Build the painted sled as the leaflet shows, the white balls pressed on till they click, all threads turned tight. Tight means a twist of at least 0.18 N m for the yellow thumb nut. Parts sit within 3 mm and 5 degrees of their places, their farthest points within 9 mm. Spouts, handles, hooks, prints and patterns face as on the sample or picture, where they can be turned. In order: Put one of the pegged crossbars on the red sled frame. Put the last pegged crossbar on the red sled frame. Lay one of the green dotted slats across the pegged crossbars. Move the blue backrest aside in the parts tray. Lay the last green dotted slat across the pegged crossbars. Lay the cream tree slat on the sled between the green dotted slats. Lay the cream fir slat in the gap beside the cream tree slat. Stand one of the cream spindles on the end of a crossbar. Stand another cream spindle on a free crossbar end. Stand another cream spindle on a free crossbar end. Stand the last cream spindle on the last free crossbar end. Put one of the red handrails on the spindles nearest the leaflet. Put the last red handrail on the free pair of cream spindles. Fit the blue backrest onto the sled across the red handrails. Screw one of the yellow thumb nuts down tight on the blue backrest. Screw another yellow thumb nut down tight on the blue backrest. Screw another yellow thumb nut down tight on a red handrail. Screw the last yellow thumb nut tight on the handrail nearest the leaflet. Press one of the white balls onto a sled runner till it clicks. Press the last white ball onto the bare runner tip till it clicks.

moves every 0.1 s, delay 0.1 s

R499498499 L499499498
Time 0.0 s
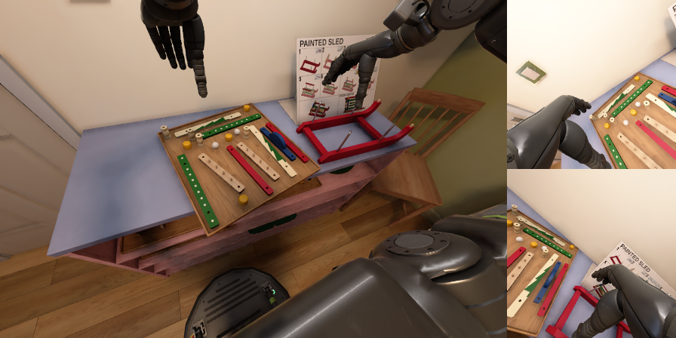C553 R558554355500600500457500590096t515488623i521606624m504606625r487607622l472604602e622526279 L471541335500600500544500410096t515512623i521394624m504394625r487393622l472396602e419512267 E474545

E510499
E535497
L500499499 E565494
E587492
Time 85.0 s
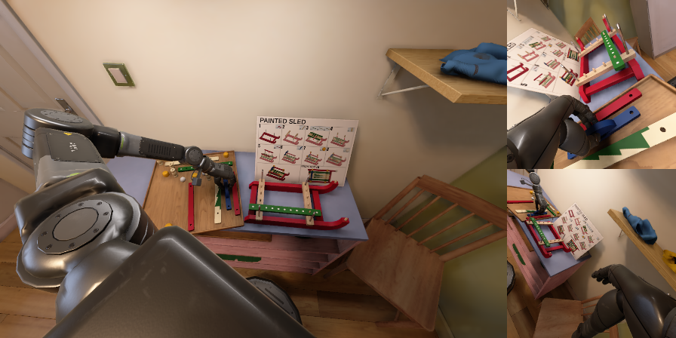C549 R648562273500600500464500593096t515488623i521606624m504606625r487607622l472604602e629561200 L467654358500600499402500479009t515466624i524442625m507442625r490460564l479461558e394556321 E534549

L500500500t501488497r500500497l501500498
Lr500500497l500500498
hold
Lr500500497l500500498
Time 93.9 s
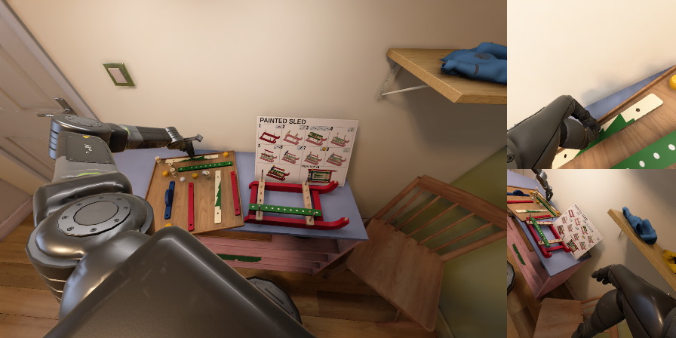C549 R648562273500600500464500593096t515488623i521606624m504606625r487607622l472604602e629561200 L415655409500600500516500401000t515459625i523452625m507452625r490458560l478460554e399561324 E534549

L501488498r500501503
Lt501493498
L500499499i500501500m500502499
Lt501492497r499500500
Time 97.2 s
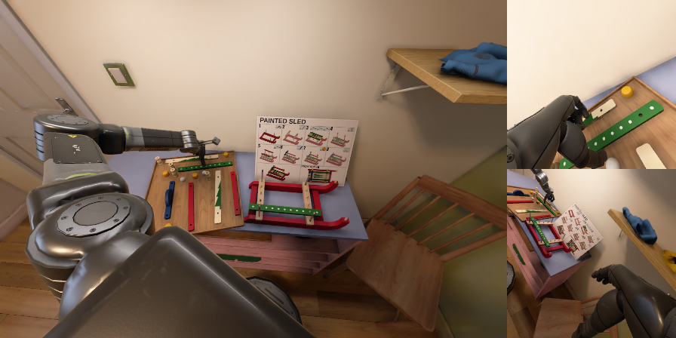C549 R648562273500600500464500593096t515488623i521606624m504606625r487607622l472604602e629561200 L437650397500600500517500401038t515494622i516425608m506457575r490460566l478461560e396559322 E534549

L507509496t501489487i501503500
L502507498t500491493i500503500
L499504499t499500501i500503500m500500499
Lt500498499i501505498m501500497r500500498l501500498
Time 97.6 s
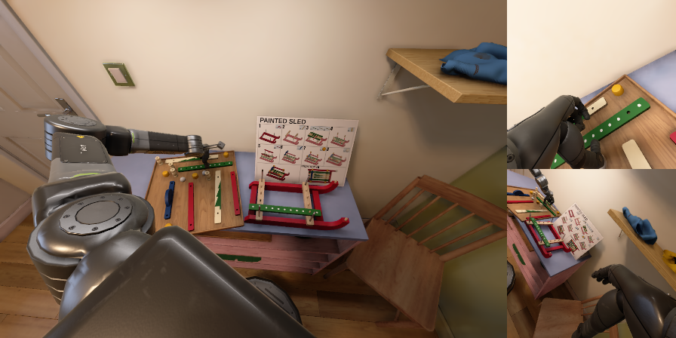C549 R648562273500600500464500593096t515488623i521606624m504606625r487607622l472604602e629561200 L440653395500600500517500401023t516480607i517428608m506457575r490460566l478461560e398561324 E534549

Lt501497499i500501500m501500500r500500501l501500500
Lt500497498i500501500m500499500r500499500
Lt500499499i499497501m500500501r500500501l500500501
Lt500499500
L500501500
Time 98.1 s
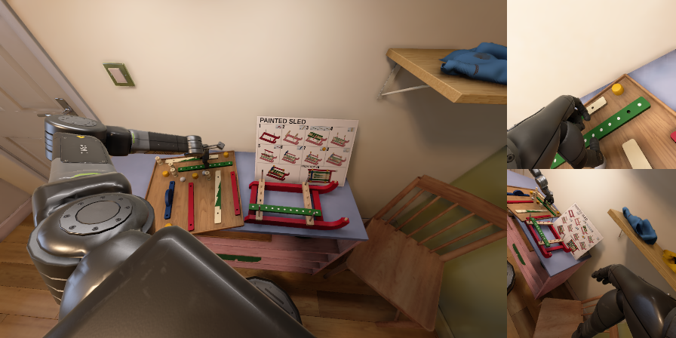C549 R648562273500600500464500593096t515488623i521606624m504606625r487607622l472604602e629561200 L440654395500600500517500401020t516478606i517430607m506456574r490459566l479461560e398561324 E534549

L500505500
L501509501
L501512500
L500513500
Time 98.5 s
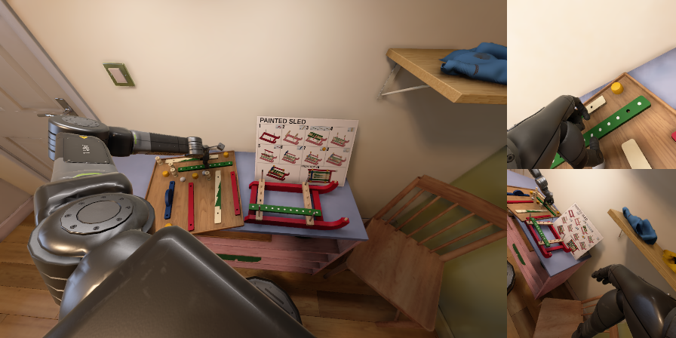C549 R648562273500600500464500593096t515488623i521606624m504606625r487607622l472604602e629561200 L440656396500600500517500401020t517477606i517429607m506457574r490460566l479461560e399562325 E534549

L499514499e507502506
L500513499e507504505
L501510500e506505504
L500508499
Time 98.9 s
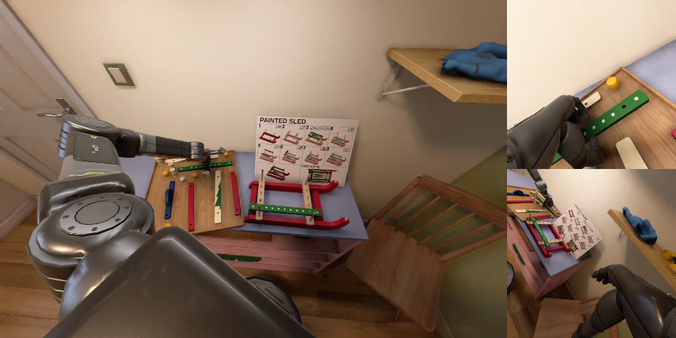C549 R648562273500600500464500593096t515488623i521606624m504606625r487607622l472604602e629561200 L440662396500600500517500401020t517477606i517429607m506457574r490460566l479461560e402564327 E534549

hold
L499500499
hold
hold
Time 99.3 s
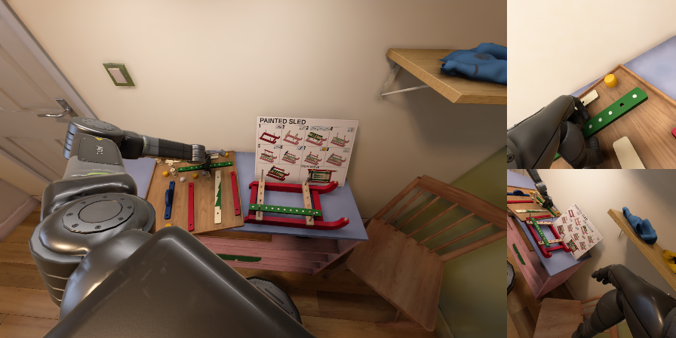C549 R648562273500600500464500593096t515488623i521606624m504606625r487607622l472604602e628561200 L440664396500600500517500401020t517477606i517429607m506457574r490460566l479461560e403565327 E534549

L500500500t500497500i500503500
Lt501495500i501505500
hold
L500499499i501504501
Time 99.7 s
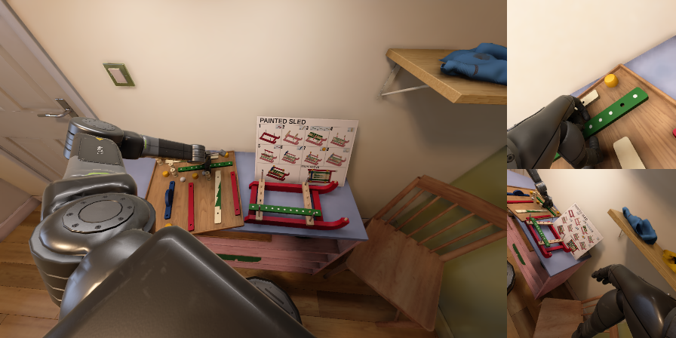C549 R648562273500600500464500593096t515488623i521606624m504606625r487607622l472604602e629561200 L440665396500600500517500401017t517475606i517431607m506457574r490460566l479461560e403565327 E534549

Li500504501
Lt500499500i500505500
Lt500501499i500501499
Lt500498498i501502498m500500498r500500498l500500498
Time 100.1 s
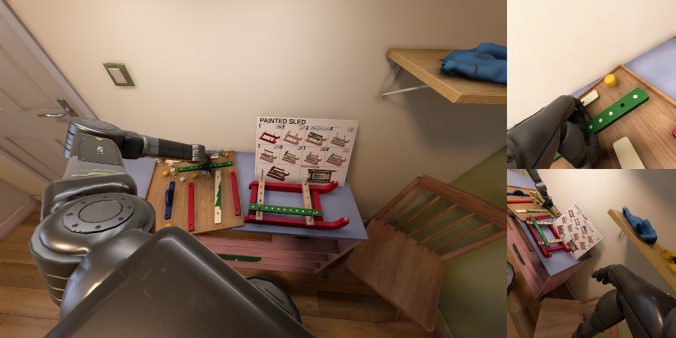C549 R648562273500600500464500593096t515488623i521606624m504606625r487607622l472604602e629561200 L440664396500600500517500401012t517473607i518435608m506457574r490460566l479461560e403565327 E534549

Lt500495498i501504498m500500497r500500497
Lm500500497l501500497
Lt500495499i500506498m500500497r500500497
Li501507498m500500497r500500497l501499497
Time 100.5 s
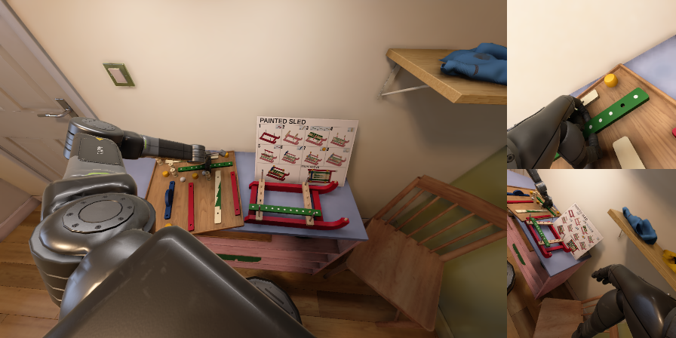C549 R648562273500600500464500593096t515488623i521606624m504606625r487607622l472604602e629561200 L440665396500600500517500401011t517472606i518435607m506457571r490460563l479461558e403565327 E534549

Lt501494498m500500497
Lm500500497r500500497l500500498
L500500499m500500497l500500498
Lm500500497r500499497l500500498
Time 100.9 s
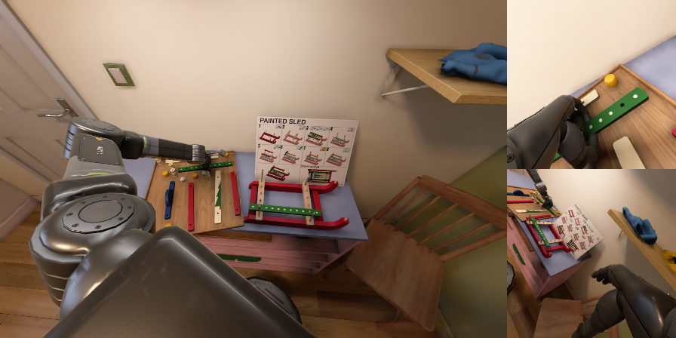C549 R648562273500600500464500593096t515488623i521606624m504606625r487607622l472604602e629561200 L440665396500600500517500401011t518472606i518436608m506457568r490460560l479460555e403565327 E534549

L500498499
L500489498t500495498m500499498r500499498l500499498
L502478496
L510468487500501500500
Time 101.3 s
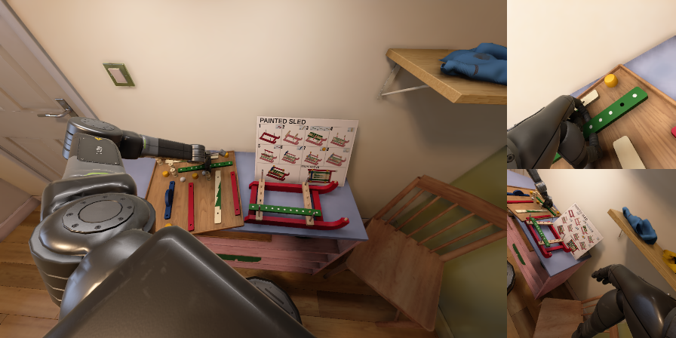C549 R648562273500600500464500593096t515488623i521606624m504606625r487607622l472604602e629561200 L440663395500600500517500401011t518472606i518436608m507456565r490459558l479460552e402564327 E534549

L519465475500502500500m500499499r499499499l500499499
L529469462500503500500
L535476454500504500500
L539483450500504500500
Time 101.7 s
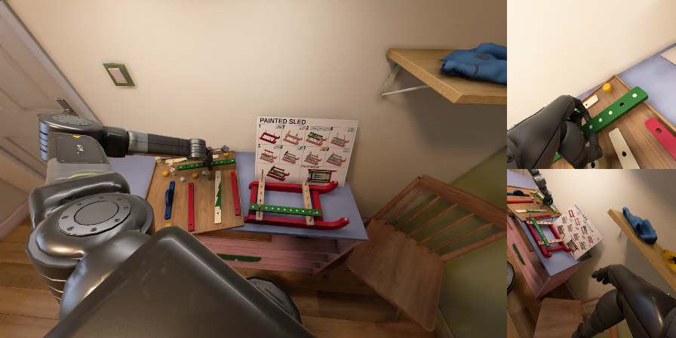C549 R648562273500600500464500593096t515488623i521606624m504606625r487607622l472604602e629561200 L447650386500600500515500401012t518472607i518436608m506455563r490458556l478458551e396560322 E534549

L540487449500504500500
L543490449499505500500
L543491451499505500500e516506515
L547490454499505500500
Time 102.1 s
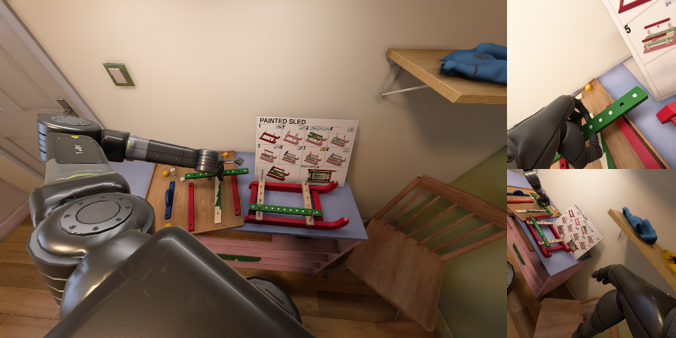C549 R648562273500600500464500593096t515488623i521606624m504606625r487607622l472604602e629561200 L464644365500600500509500400012t518472607i518436608m506455563r490458556l478458551e397561323 E534549

L551489460500505500500
L556489467500505500500
L559488476500505499500e553517528
L562487487499505499500e559510527
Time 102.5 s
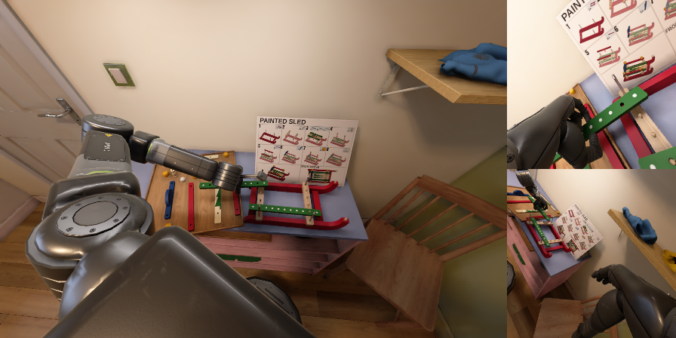C549 R648562273500600500464500593096t515488623i521606624m504606625r487607622l472604602e628561200 L485640349500600501501501400012t518472607i518436608m506455563r490458556l478458551e411567333 E534549

L564487498499504500500
L564489508500504500500
L563492513500504500500
L557500514500504499500e550503507
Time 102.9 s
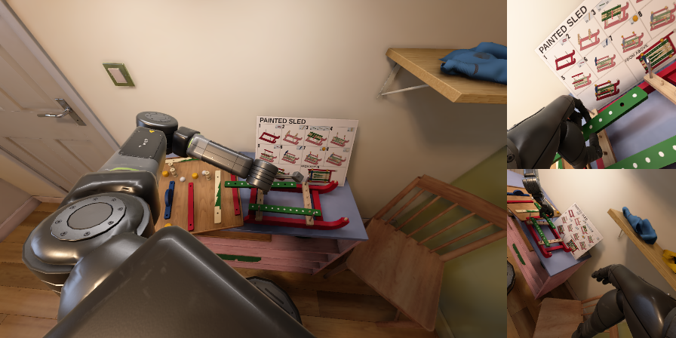C549 R648562273500600500464500593096t515488623i521606624m504606625r487607622l472604602e628561200 L511635347500600500495500400012t518472607i518436608m506455563r490458556l478458551e435570343 E534549

L549509513500503499500
L532519509
L515525504
L503521502
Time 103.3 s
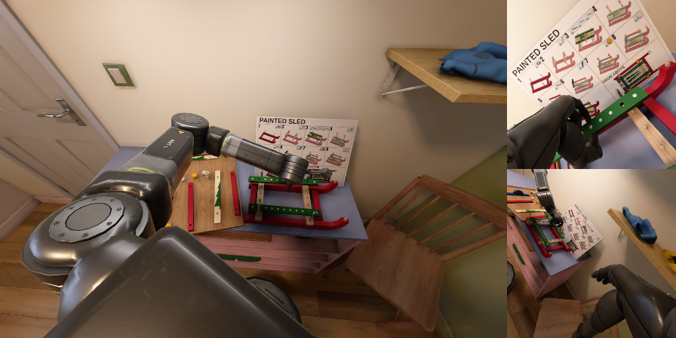C549 R648562273500600500464500593096t515488623i521606624m504606625r487607622l472604602e628561200 L532639352500600500491500400012t518472607i518436608m506455563r490458556l478458551e453573344 E534549

L498513501
L498507500
hold
hold
